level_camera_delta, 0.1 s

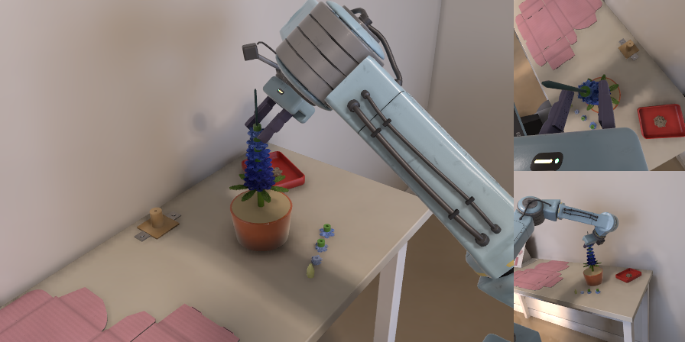R -24 434 846, -70 64 -33, -44 -1 90, 40. Camera 665, -2 53 85, 100 4 0

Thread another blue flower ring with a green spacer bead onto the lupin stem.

R509499506500500500504
